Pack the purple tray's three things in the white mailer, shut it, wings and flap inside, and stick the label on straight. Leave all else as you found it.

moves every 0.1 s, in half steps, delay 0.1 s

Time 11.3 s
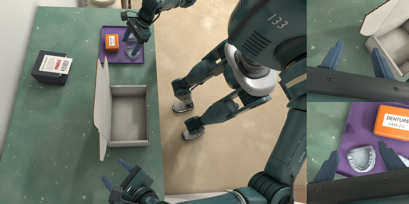C569 R484674376457587474448500585075e551657444 L480649248441564548563500578054e586627233

R498544500
R500542500
R500530500
R500516500
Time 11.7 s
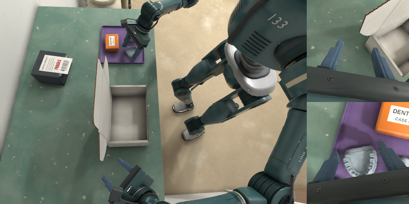C569 R483683376458587473446500584075e554658445 L480649248441564548563500578054e586627233

R500506500
hold
R500500500
R500500500500500500481
hold
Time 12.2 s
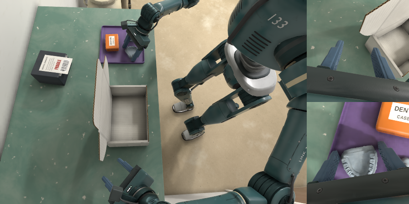C569 R483684376458587473446500584075e555658445 L480649248441564548563500578054e586627233

hold
hold
hold
hold
R500488500
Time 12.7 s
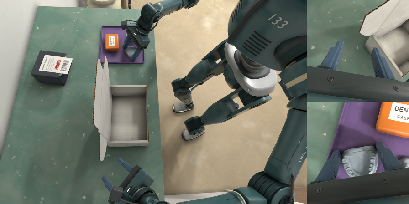C569 R483684376458587473446500584068e555658445 L480649248441564548563500578054e586627233

R500474498
R501454488500502500500
R500438476500508500500
R503436452500514500500e449500449
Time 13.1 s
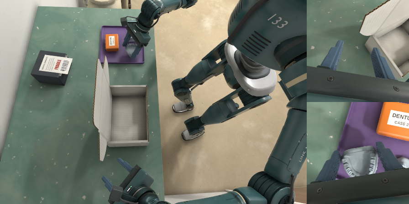C569 R483677374458587473447500585068e553657444 L480649248441564548563500578054e586627233

R505440428500520500500e425486441
R504446412500526500500e408470435
R505452404500528498500e403458422
R506460398500528498500e412454411
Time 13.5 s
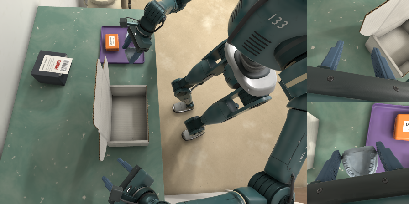C569 R484664358454587481462500592068e537655432 L480649248441564548563500578054e586627233

R506468394500526500500e425450404
R504478392498524500500e435442403
R505486390498522500500e445434404
R503494388498522500500e455426401
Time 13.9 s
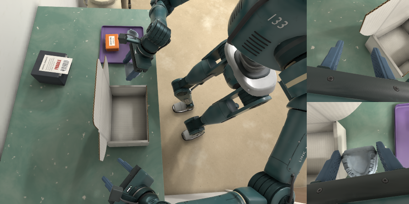C569 R485658334451587491481499598069e520643411 L480649248441564548563500578054e586627233

R502500392498520498500e467426400
R502502414498514498500e484442418
R504500438498510500500e496460441
R503500468e499478470
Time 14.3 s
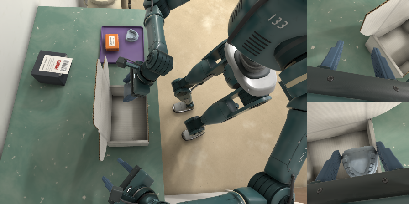C569 R485657314450587498494499600069e512628390 L480649248441564548563500578054e586627233

R501500490
hold
hold
R494510495e496492498
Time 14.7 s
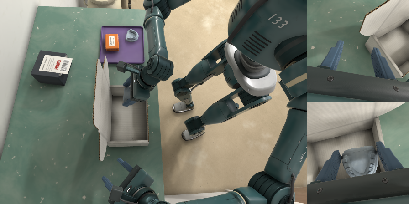C569 R486657311450586498495500600069e512625387 L480649248441564548563500578054e586627233

R487524489e494484495
R480544482e495480489
R476560480e502492484
R481572484
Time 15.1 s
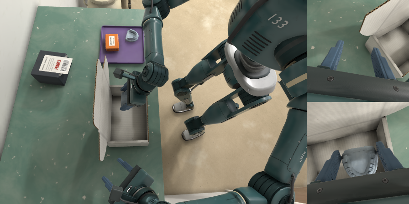C569 R482664308450586498495499600069e511622385 L480649248441564548563500578054e586627233

R493580491
R498572496
R500558500
R502536500
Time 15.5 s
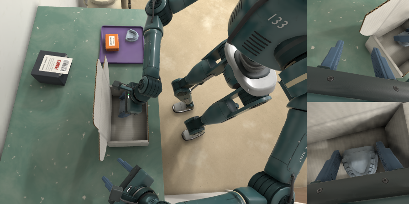C569 R480680306450586498495500600069e514627383 L480649248441564548563500578054e586627233

R502518500
hold
R500504500500500498510
R500504500500500498509
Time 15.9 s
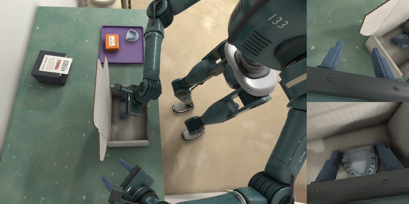C569 R480684306450586498495500600069e515629383 L480649248441564548563500578054e586627233

hold
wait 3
R500490500
R500472500
R506444501
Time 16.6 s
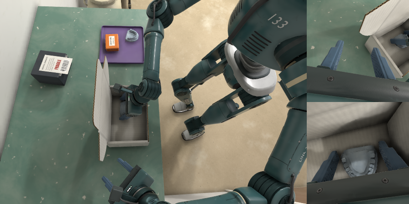C569 R480683306450587498495500600078e515629383 L480649248441564548563500578054e586627233

R516422502500498500500
R525412508498494500500
R530416523498490500500
R526432545498480502500
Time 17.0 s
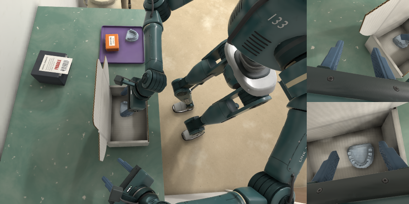C569 R484668307450587496493500600078e512623385 L480649248441564548563500578054e586627233

R518452564498468504500
R506474587498456504500
R498490602496448504500
R492502608496444502500
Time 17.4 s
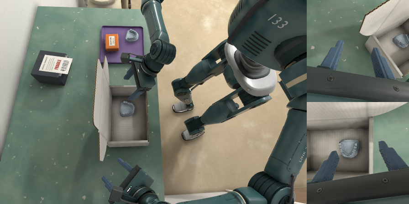C569 R488657321450585483470502595078e507620405 L480649248441564548563500578054e586627233

R488508605496442504493
R478512602494440503500
R470516600494440503500
R465520593494444503500
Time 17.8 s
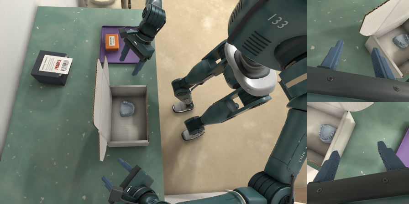C569 R485658344461583460432504573071e514617441 L480649248441564548563500578054e586627233

R460524585496450504500e545464577
R456524578495452506500
R457522574495454506500
R459526574496454504500
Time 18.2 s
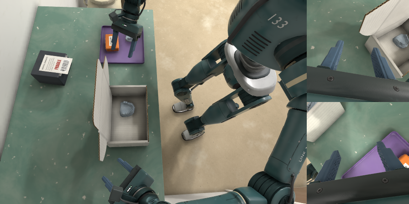C569 R477663363478580444409504541071e524610460 L480649248441564548563500578054e586627233

R456526578496450504500
R456528580496448504500
R463524571495454506500
R473518556496464504500
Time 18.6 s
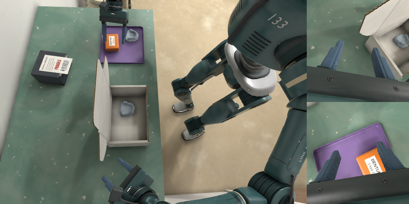C569 R467668380498578437400502505071e526612461 L480649248441564548563500578054e586627233

R485510533498478502500
R495506512
R500502502502498502500
R500500500
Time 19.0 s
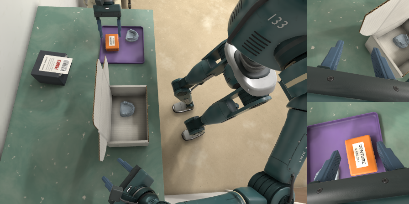C569 R463671388509576436401501487071e524614458 L480649248441564548563500578054e586627233

hold
R500504498
R500510498
R500524498500498500500
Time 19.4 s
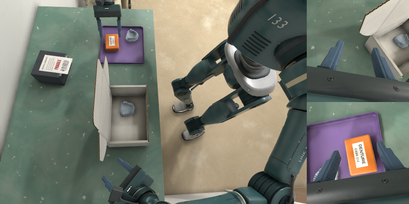C569 R463671388508577436401500487071e524614458 L480649248441564548563500578054e586627233

R502536498
R502542498
R502544498
R500534498
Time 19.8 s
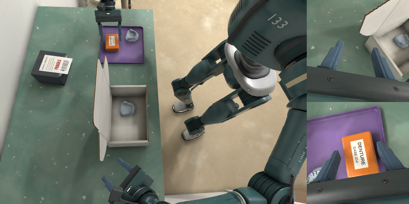C569 R464678387509576436401500486071e524617456 L480649248441564548563500578054e586627233

R500520500
R500508500
hold
hold
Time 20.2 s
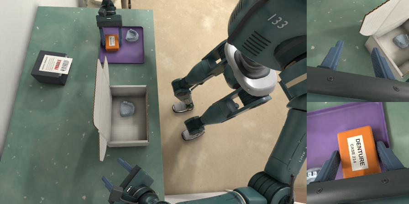C569 R464683387509576436401500486071e524620455 L480649248441564548563500578054e586627233

R500500500500500500479
hold
hold
hold
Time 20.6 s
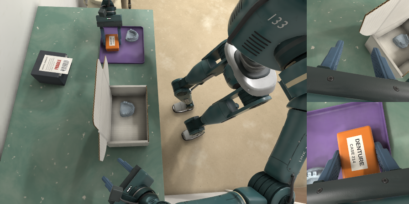C569 R464683387509576436401500486061e524620455 L480649248441564548563500578054e586627233

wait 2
R500488500
R500474498
R505454488
R514442477
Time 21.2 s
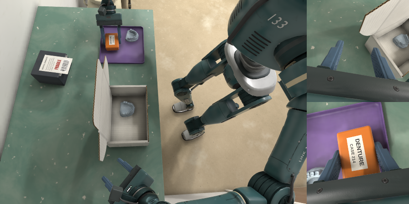C569 R464681387509576436401500486061e524618456 L480649248441564548563500578054e586627233

R527442454
R539450429500502500500
R550458414
R555462407498502498500
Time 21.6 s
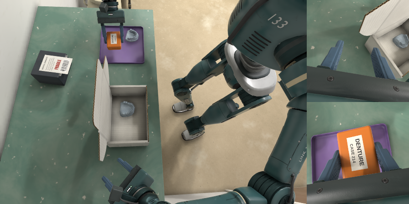C569 R469669377508577437401500487061e524614458 L480649248441564548563500578054e586627233

R556464403498504498500
R554466401
R550468398498502500500
R544474398498502500500
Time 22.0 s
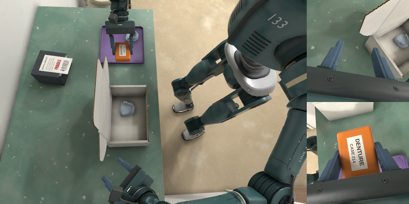C569 R481661356507577436401500489061e520614454 L480649248441564548563500578054e586627233

R534480395500504500500
R526484392e459498422
R517490387500502500500e460498410
R509496386498502500500
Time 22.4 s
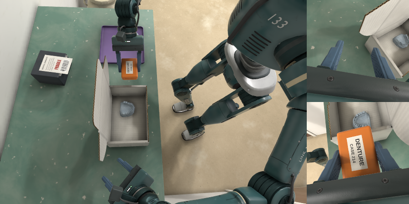C569 R489656333506577436400500491061e512614439 L480649248441564548563500578054e586627233

R507500384498502500500
R505500384
R505500384500504500500
R503500388
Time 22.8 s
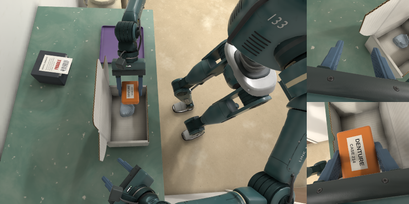C569 R491656307505577436400501492061e506615416 L480649248441564548563500578054e586627233

R501500410
R502500438
R501500468
hold
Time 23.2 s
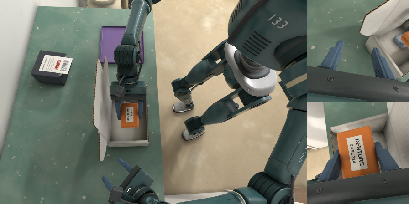C569 R492656287504577436400501494061e506615396 L480649248441564548563500578054e586627233

hold
hold
hold
R496512498
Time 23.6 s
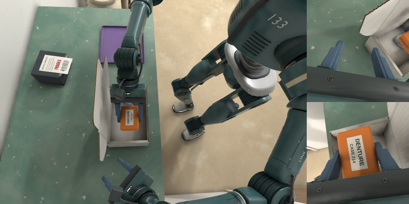C569 R492656286504577436400500494061e506615395 L480649248441564548563500578054e586627233

R493526493
R489546489
R485564487500502502500
R491578489
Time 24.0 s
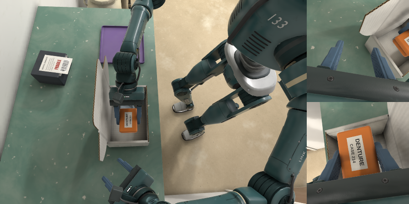C569 R490662285504577436400501494061e507618393 L480649248441564548563500578054e586627233

R496580496
R498570500
R500552500
R500532500
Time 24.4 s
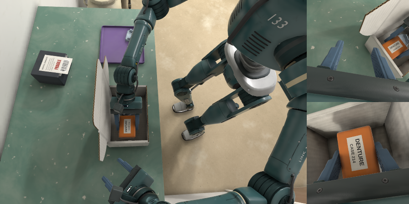C569 R489678283504577436400500495061e511626389 L480649248441564548563500578054e586627233

R500516500
R500506500
R500502500500500500510
hold
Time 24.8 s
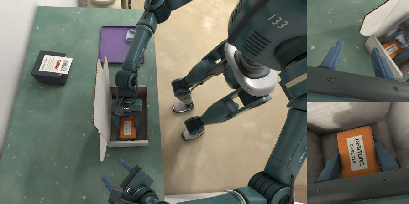C569 R489683283503577436400500495061e513628388 L480649248441564548563500578054e586627233

hold
hold
hold
hold
R500488500
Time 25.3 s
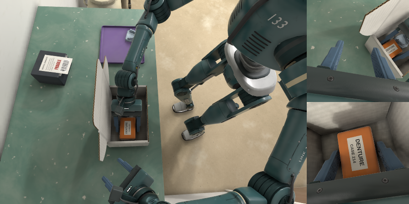C569 R489683283503577436400500495071e513628388 L480649248441564548563500578054e586627233

R500470500
R502444500
R504424502
R509412511
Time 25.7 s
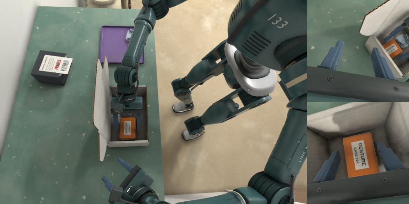C569 R489674283503577436400500495071e511625390 L480649248441564548563500578054e586627233

R512416525
R507432549
R503454571500502498500
R499476592500504498500
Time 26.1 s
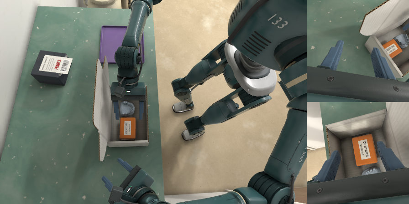C569 R491658291503577436400500496071e506616398 L480649248441564548563500578054e586627233

R498490608500504500500
R497498616500504500500e509492615
R495502618500504498500e517490612
R495504618500504498500
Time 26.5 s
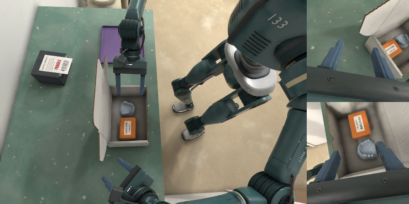C569 R490655315500577436400499499071e506614421 L480649248441564548563500578054e586627233

R495506616500504498497
R495508616500504498500
R495514618502504500500
R495520618502504500500
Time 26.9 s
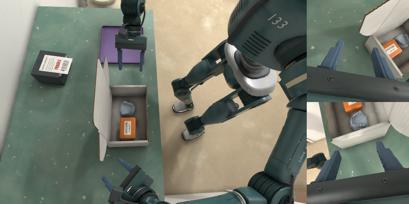C569 R489656340498576436400500503068e514613445 L480649248441564548563500578054e586627233

R495522616500506500500
R495526614500506500500
R495528614500506498500
R495530614500506498500
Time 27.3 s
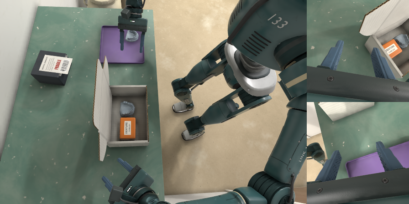C569 R488661366495576436400500507068e528610464 L480649248441564548563500578054e586627233

R495532614502506500500
R493530614502506500500
R493528610502506500500
R496524588500506500500
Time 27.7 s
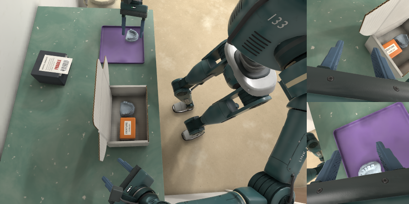C569 R487668391492577436401500512068e542604475 L480649248441564548563500578054e586627233

R498516562500504500500
R499508532
R499504510
hold
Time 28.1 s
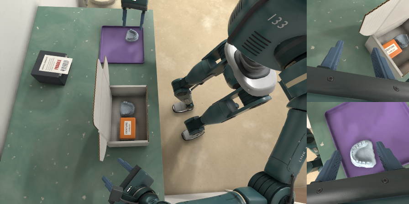C569 R487671402491576436401500514068e549601479 L480649248441564548563500578054e586627233

hold
R500506498
R498514496
R499526494
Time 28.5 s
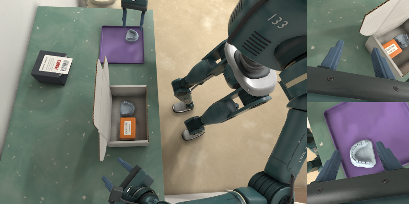C569 R487672402491577436401500514068e549601479 L480649248441564548563500578054e586627233

R497538494
R496544496
R500544498
R500532500
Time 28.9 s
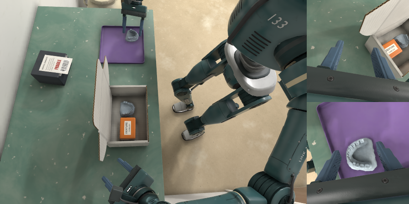C569 R486680401491576436401500514068e546604477 L480649248441564548563500578054e586627233

R500516500
R500506502
hold
hold
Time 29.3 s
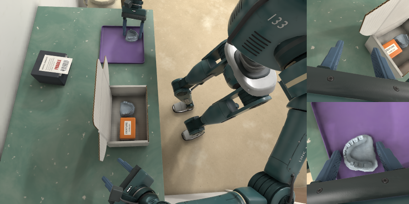C569 R486684401491576436401500514068e545606476 L480649248441564548563500578054e586627233

R500500500500500500481
hold
hold
hold
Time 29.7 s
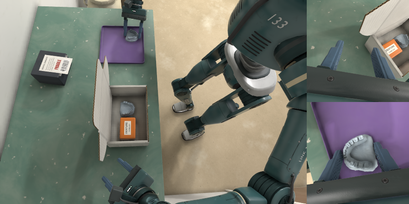C569 R486684401491576436401500514060e545606476 L480649248441564548563500578054e586627233

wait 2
R500488500
R500476498
R499458490
R500444476500498500500
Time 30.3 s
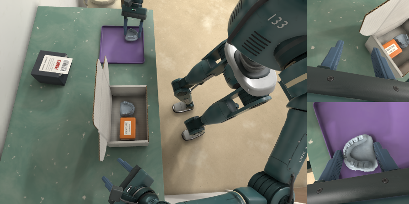C569 R486681401491577436401500514060e546605477 L480649248441564548563500578054e586627233

R503444450500496500500e486490495
R503452426500496500500
R503460406498494500500
R506468396498494500500
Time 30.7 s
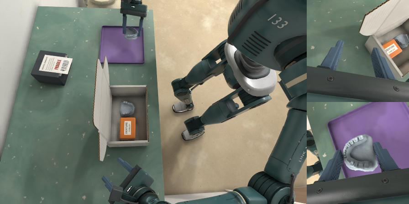C569 R487670391492577437401500512060e543604475 L480649248441564548563500578054e586627233

R506468392498494500500
R506468392500494500500
R509470390500494500500
R507472390498494500500
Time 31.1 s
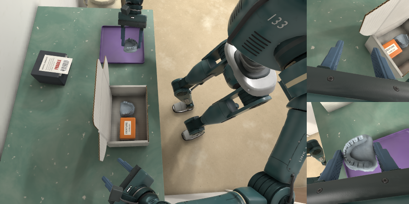C569 R488663367495577436400500507060e530609466 L480649248441564548563500578054e586627233

R504474392498494500500e439510424
R504478392500494500500e442506418
R507486390500494500500e446508410
R507490390500496500500
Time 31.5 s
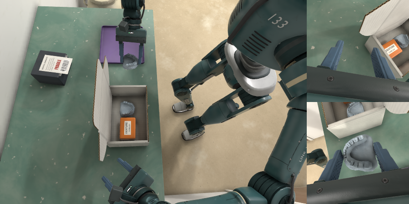C569 R489657343499577436400500503060e517612449 L480649248441564548563500578054e586627233

R505494390500496500500
R505498390498496502500
R505500388498496502500
R505500388500496500500
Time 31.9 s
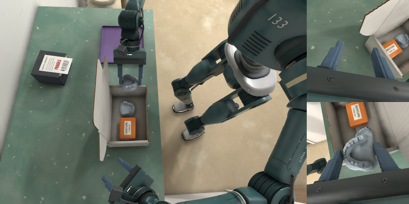C569 R490656319501577436400500499060e508614428 L480649248441564548563500578054e586627233

R505500388500496500500
R504500394498496502500
R502500416498496502500
R502500442
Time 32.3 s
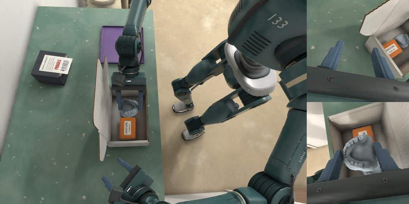C569 R491656294503577436400501495060e505615404 L480649248441564548563500578054e586627233

R499500472
hold
hold
R500500500
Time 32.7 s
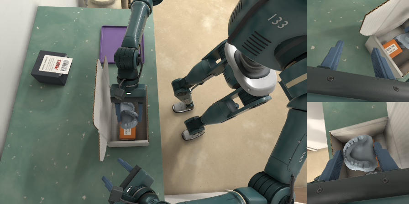C569 R492656286504577436400500495060e506615396 L480649248441564548563500578054e586627233

R500502498
R500508498
R496518496
R493536491
